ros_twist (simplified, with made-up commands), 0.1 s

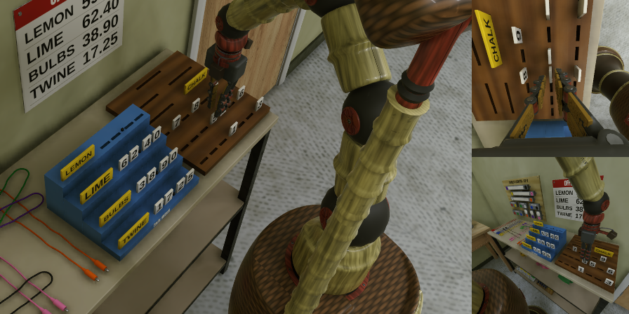R 552 -153 83, 0 0 -100, -97 -22 0, 18. Camera -227 766 1302, 39 -52 -76, -66 -73 17

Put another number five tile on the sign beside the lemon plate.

twist: {linear: {x: -0.002, y: 0.001, z: -0.067}, angular: {x: 0.00, y: 0.00, z: 0.00}}
gripper: {position: 0.018}
